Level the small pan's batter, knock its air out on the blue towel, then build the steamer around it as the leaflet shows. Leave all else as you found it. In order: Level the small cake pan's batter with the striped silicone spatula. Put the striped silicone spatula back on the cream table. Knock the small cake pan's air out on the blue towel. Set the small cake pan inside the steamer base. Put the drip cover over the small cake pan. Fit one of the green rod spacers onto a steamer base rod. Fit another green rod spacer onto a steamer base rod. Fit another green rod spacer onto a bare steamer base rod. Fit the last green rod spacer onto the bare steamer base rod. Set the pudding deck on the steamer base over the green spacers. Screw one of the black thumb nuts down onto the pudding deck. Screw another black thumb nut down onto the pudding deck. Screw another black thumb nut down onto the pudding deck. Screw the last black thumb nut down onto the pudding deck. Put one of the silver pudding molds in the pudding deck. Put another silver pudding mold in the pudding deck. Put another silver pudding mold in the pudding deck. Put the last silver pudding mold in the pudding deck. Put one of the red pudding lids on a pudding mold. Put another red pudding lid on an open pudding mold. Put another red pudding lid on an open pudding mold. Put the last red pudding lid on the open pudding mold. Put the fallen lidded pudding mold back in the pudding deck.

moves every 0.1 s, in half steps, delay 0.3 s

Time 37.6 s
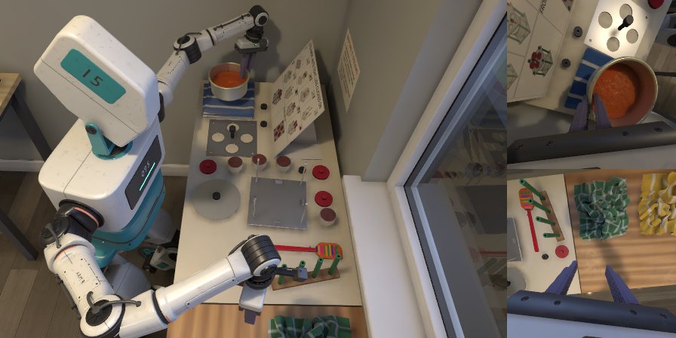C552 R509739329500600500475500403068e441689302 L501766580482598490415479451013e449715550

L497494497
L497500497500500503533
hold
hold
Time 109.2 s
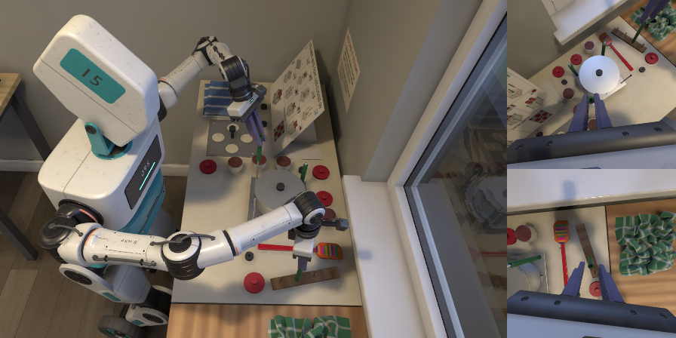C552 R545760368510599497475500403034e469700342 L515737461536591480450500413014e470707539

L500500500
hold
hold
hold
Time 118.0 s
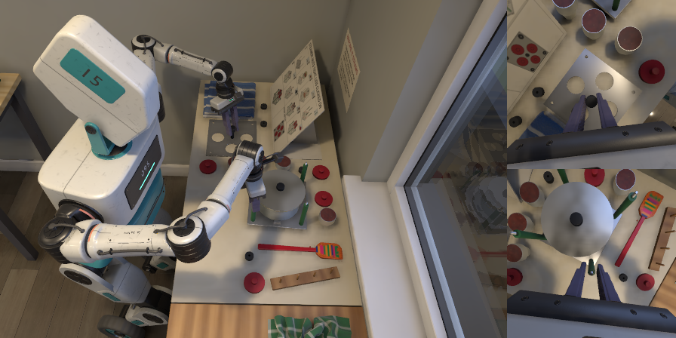C552 R511769421509600503526500404026e471699352 L491786518515598485430500429025e410716552

R490424437500516503500 L504392496e527502506
R485456403500524506500 L508396488e546498506
R483484385500530506500 L517408467500502500500
R481500381499530507500 L530420446
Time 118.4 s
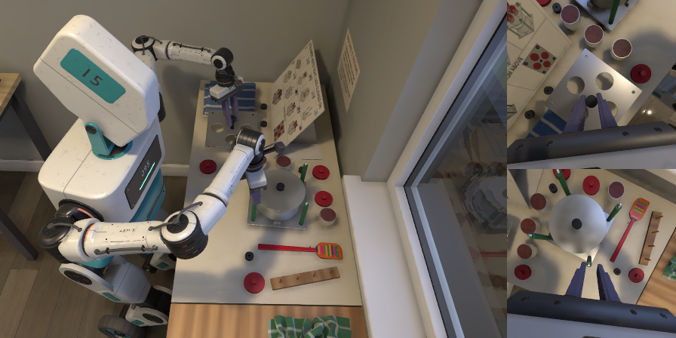C552 R511756419510600503525500403026e468691350 L491773518514598485430500429025e411717552

R478508381499530507500 L539446427500502500500
R478510381499530507500e456506415 L546470413
R481508383499530507500e453506423 L549486407499502499500
R483506393499528507500e455508433 L549492407499504499500
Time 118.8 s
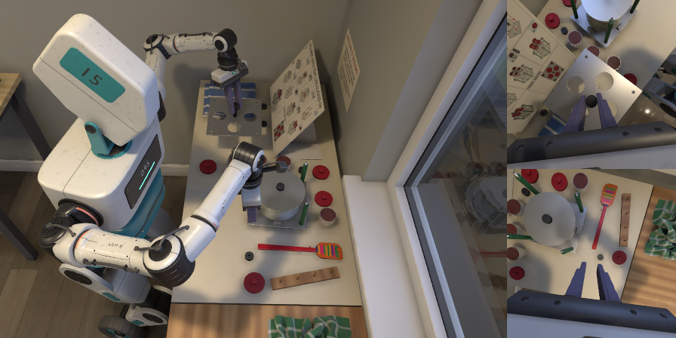C552 R507747395506600501504501400026e463689331 L494749511514598485429500430025e425715553

R484504416500522506500e465508449 L549494407
R490504442499514504500e476508467 L549494407500502500500
R496502469e488502486 L548492408
R498500490499502501500 L549492410499504499500
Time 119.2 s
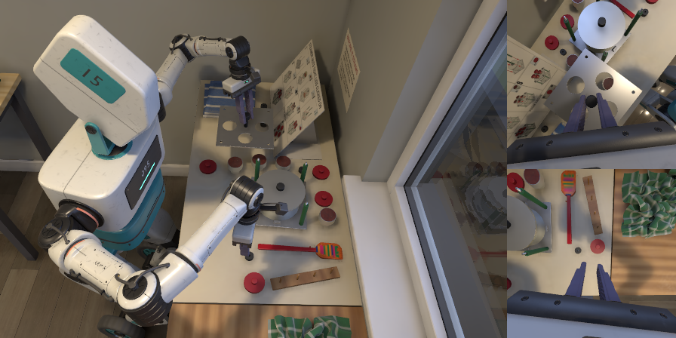C552 R504749373503600500484501401026e453690313 L504745495514598485428500430025e449713550

L550492408
L549494407
L549494407499502499500
L548492408499504499500e564482423
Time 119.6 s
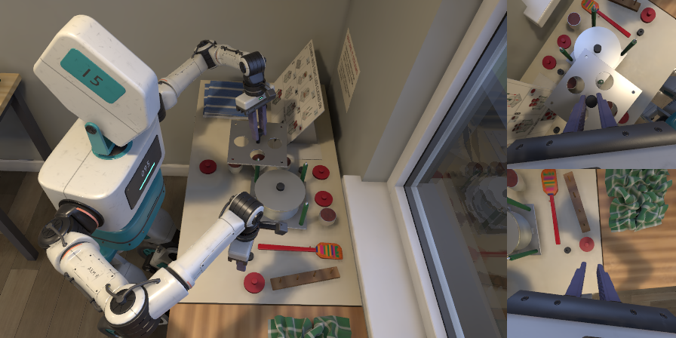C552 R502750362500600500475500403026e449691309 L514744474513598485427500432025e471711539

L546492410
L542494417500502497500
L531512445
L517526472
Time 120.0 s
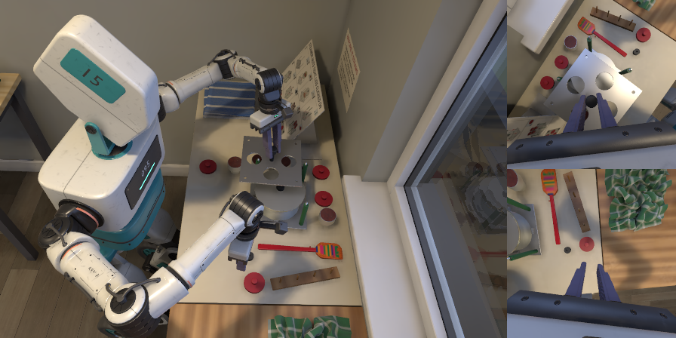C552 R502750362500600500475500403026e450691309 L525743454513598485426499433025e487709523

L505522491
hold
R500500500
hold
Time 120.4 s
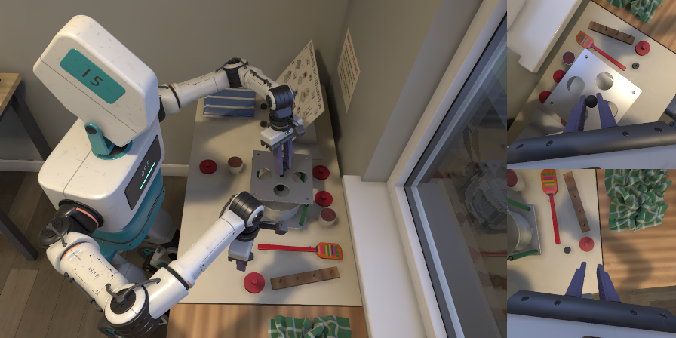C552 R502750362500600500475500403026e450691309 L534746439513598485425500434025e494709512

hold
hold
L500500500
L500504500
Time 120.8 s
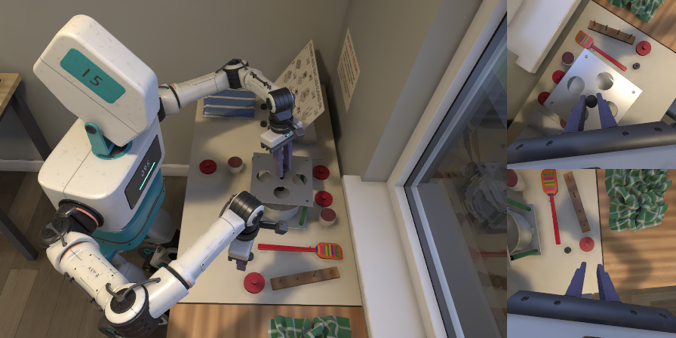C552 R502750362500600500475500403026e450691309 L534747439514598485425500434025e494709512

L499508501
L499508501
L500508500
L500508500
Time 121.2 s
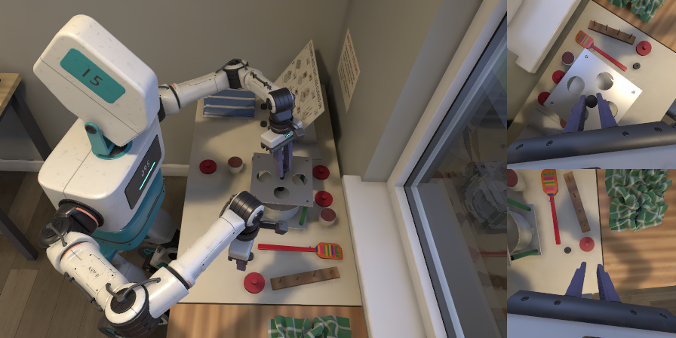C552 R502750362500600500475500403026e450691309 L534748439514598485425500434025e494710512

L500508500
L500506500
L500506500
L500508500
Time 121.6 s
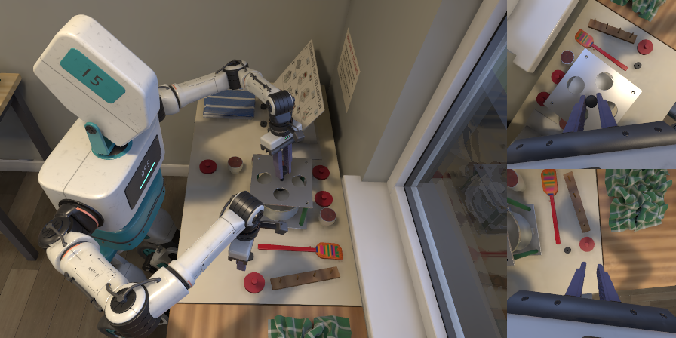C552 R502750362500600500475500403026e450691309 L534750439514598485425500434025e494711512

L500506500
hold
hold
L499500501500500500515
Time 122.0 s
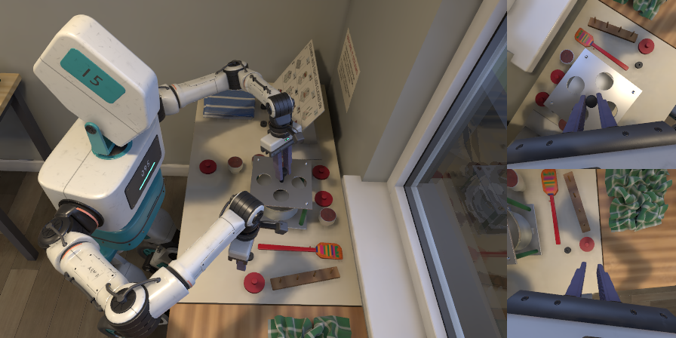C552 R502750362500600500475500403026e450691309 L534752439514598485425500434025e494712513

hold
hold
L500500500
hold
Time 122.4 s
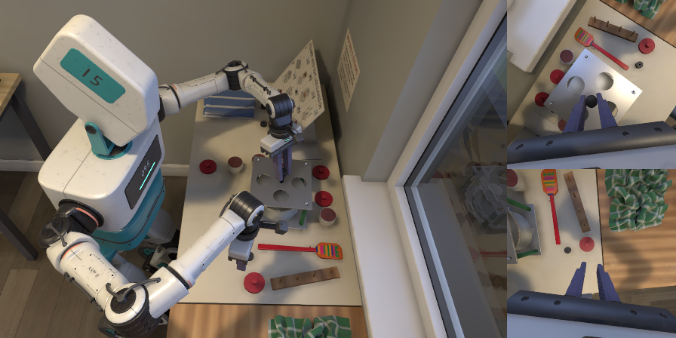C552 R502750362500600500475500403026e450691309 L534752439514598485425500434025e494712513

hold
R504520514500500500518 L500472500
R507542531 L500446506500498500500
R511566548 L506448541495486493500
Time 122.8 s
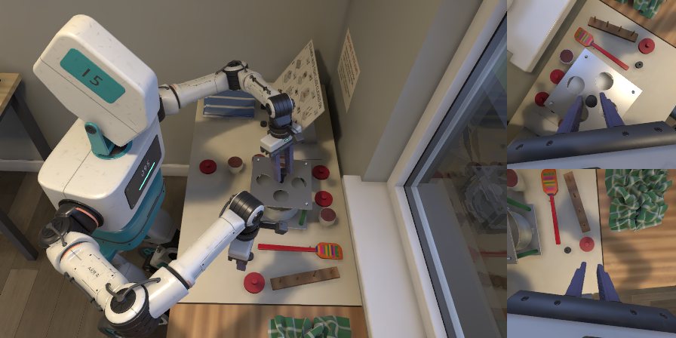C552 R502750362500600500475500403026e450691309 L534752439514598484425500434040e494712513

R515582562 L513468581492474488500
R515590570 L517488610489466485500e435506593
R516590569 L518504618488462484500e419512599
R516586563 L516508622489460482500
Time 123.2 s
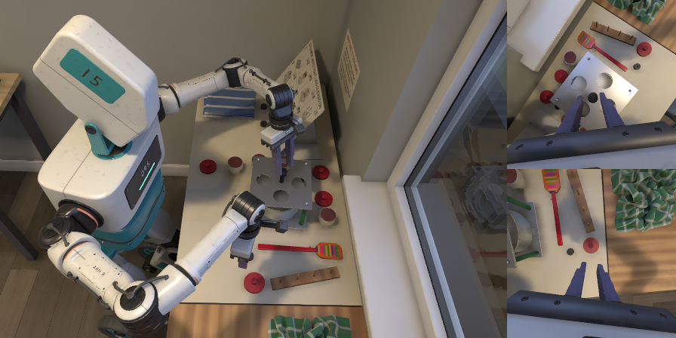C552 R503756366500600500475500403026e454694312 L534745440515598484426500433040e493709515

R513578555 L516510622489460482500
R509564535 L517508615491464484500
R505550515 L514510601491468486500
R502528504 L510518573494476489500
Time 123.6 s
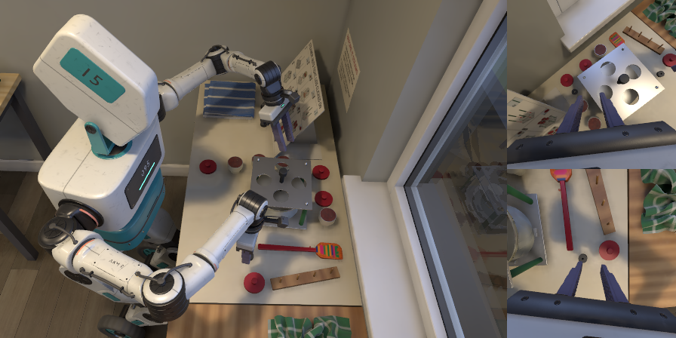C552 R506775381499600499475499403044e463703323 L537743464531593483446502416040e476712535

L505528545497486495500
L503520521500494497500
hold
hold
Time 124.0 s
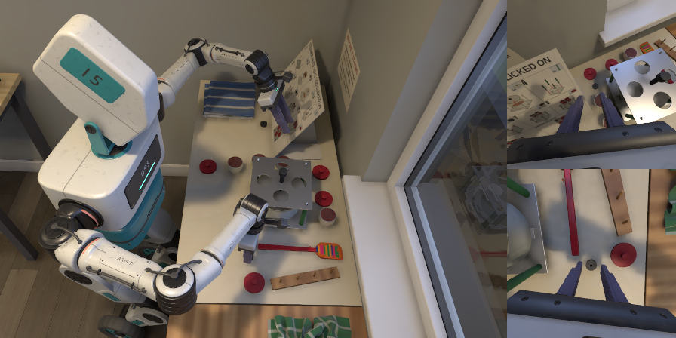C552 R508788387500600500475500403044e466709327 L540746489547587486471500404040e458714546

hold
R500512500
R500526500
R499530501
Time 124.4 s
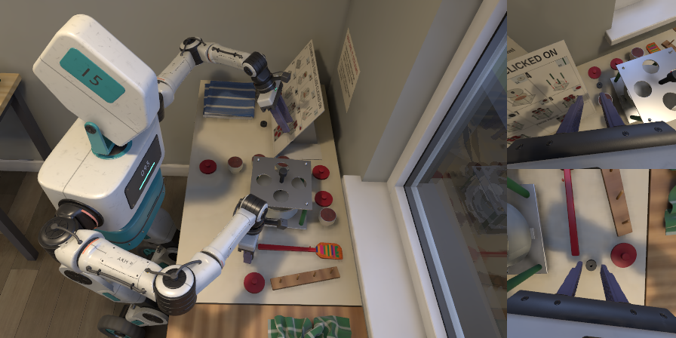C552 R508788387500600500475500403044e466709327 L541749491548587487474500403040e455714548

R500524500
R500516500
hold
R500500500 L500502500
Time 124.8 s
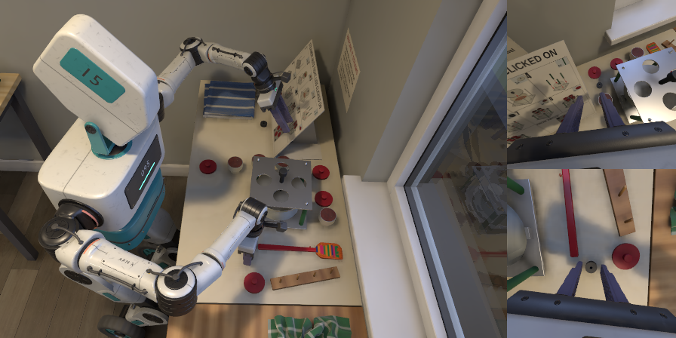C552 R508793387500600500475500403044e466711327 L541749491548587487474500403040e455714548

R500498500500500500460
R500498500500500500460
R500500500500500500460
R500500500500500500460
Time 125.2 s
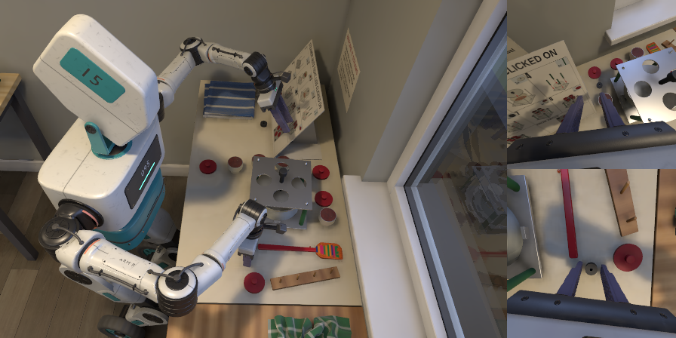C552 R508795387500600500475500403044e466712327 L541749491548587487474500403040e455714548

hold
hold
hold
hold
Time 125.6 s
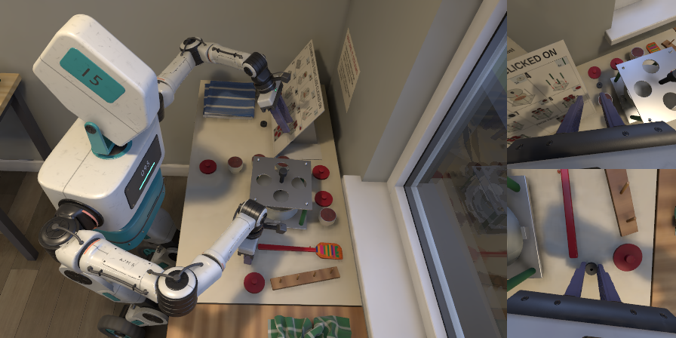C552 R508795387500600500475500403028e466712327 L541749491548587487474500403040e455714548

R500474500 L495510520500500506504
R501444501e497464500 L490522547502500510500
R502412507 L483534573504500514500
R501394517500496500500 L479544592505500518500
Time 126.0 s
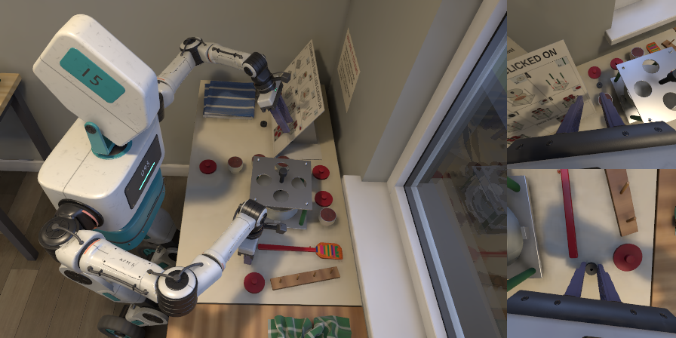C552 R508795387500600500475500403028e466712327 L541749491548587487474500403040e455714548

R502392537500492500500 L477550600505498521500
R506402559500486500500 L476552605505498521500
R509418583499480501500 L474552606507500519500
R511434599499478501500 L474552606507500519500
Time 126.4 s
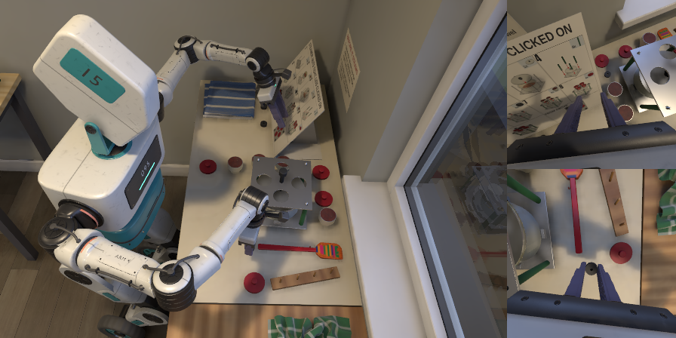C552 R508780388500600500475500403028e465703328 L538754503541591489474500403044e449714550

R511446601500478500500 L476550607508500521500
R511456593501480499500 L476550605507500522500
R506486565501486499500 L476550605507500522500
R505516534501492499500 L476548605507500519500
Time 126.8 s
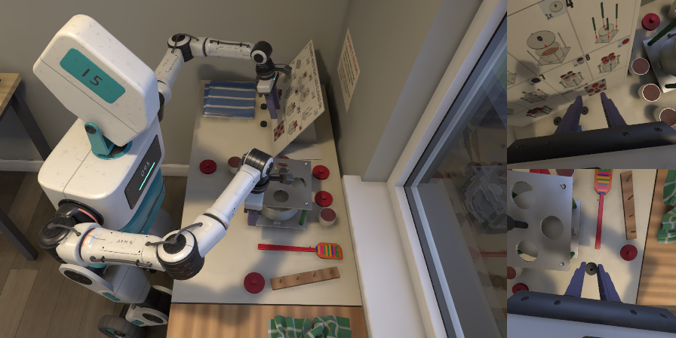C552 R510759406499600499489499401028e469695344 L532767529525597493474500403044e443713551

R503520511 L478544596508500518500
L479542583507500517500
L489544554505500510500
L494542527503498505500
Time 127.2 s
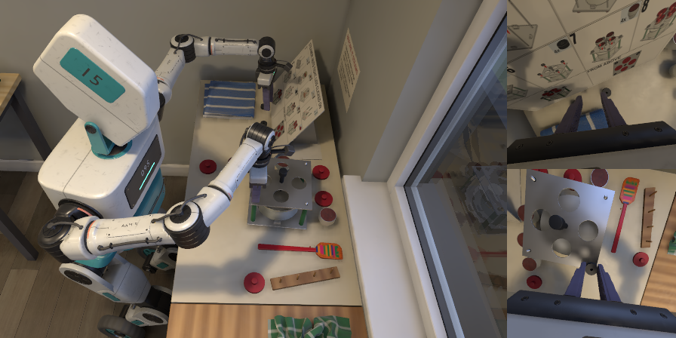C552 R511755420500600500500500400028e470694358 L526778552509600497474499403044e445714551

L499524507
hold
L501500499
hold
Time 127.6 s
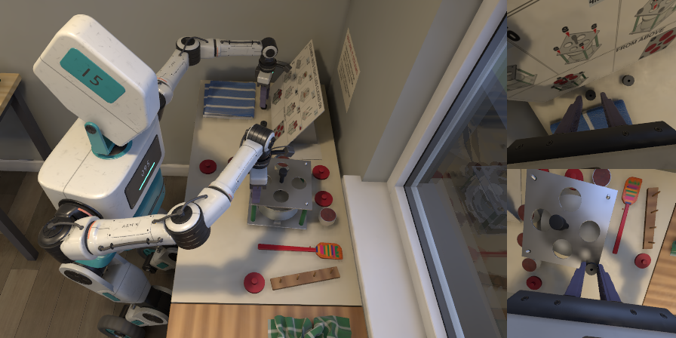C552 R511756421500600500500500400028e470695358 L523787564500600499474499403044e450716550

hold
R500504500
R500508500
R500510500
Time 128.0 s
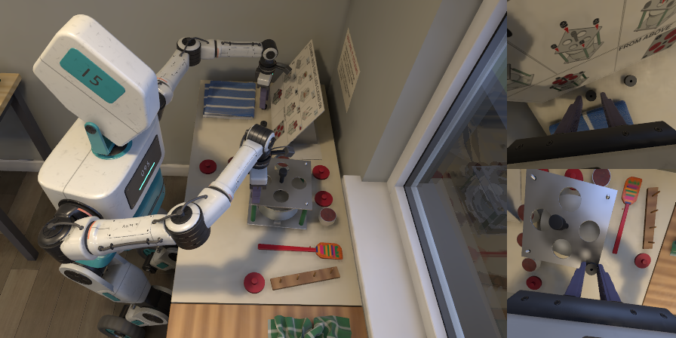C552 R511756421500600500500500400028e470695358 L523788564499600500475500403044e450716549

R500510500
R500510500
R500510500
hold
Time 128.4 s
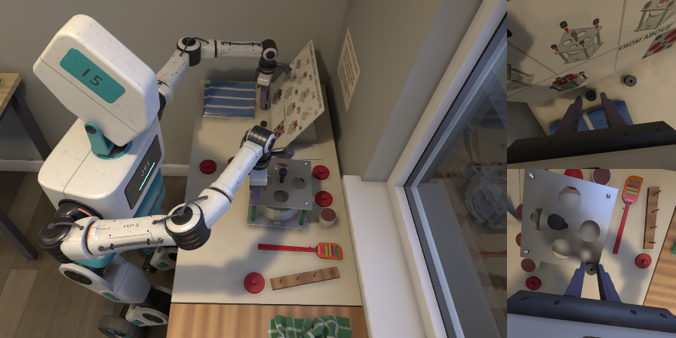C552 R511757421500600500500500400028e470695358 L523788564499600500475500403044e450716549

hold
L500512500
L501526501
L500530500
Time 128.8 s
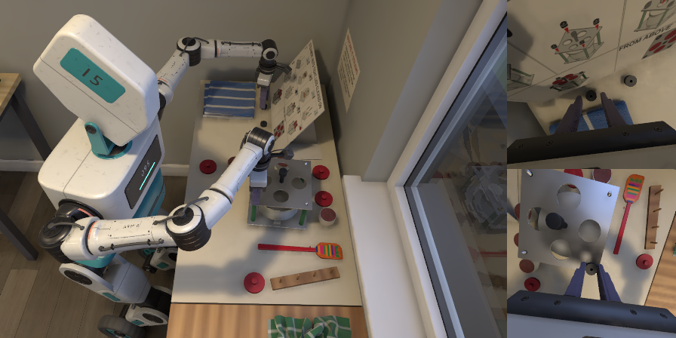C552 R511759421500600500500500400028e470696358 L523788564499600500475500403044e450716549

L500526500
L500516500
hold
hold
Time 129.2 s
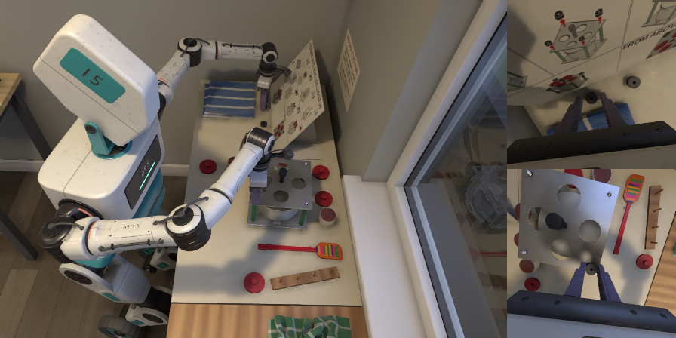C552 R511759421500600500500500400028e470696358 L523792565500600500475500403044e451716549

L500500500501500499460
L500500500501500499460
L500500500500500500460
L500498500500500500470
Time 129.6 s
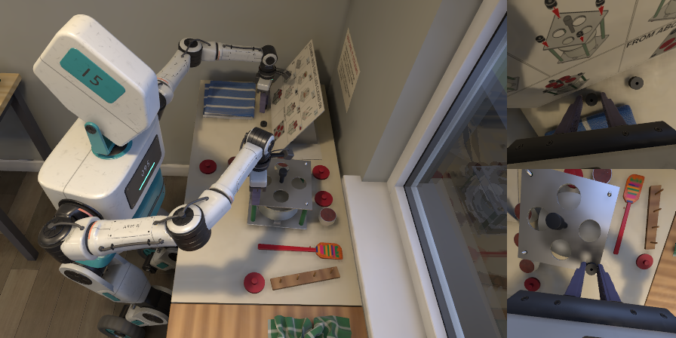C552 R511759421500600500500500400028e470696358 L523795565499600500475500403044e451716549

hold
hold
hold
hold
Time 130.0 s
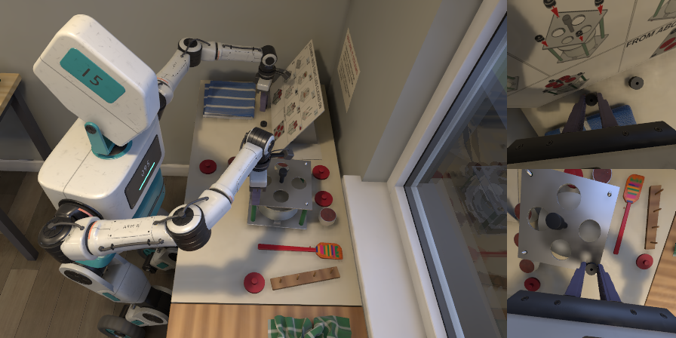C552 R511759421500600500500500400028e470696358 L523795565500600500475500403027e450716549

hold
hold
L501472496
L505444486500496500500
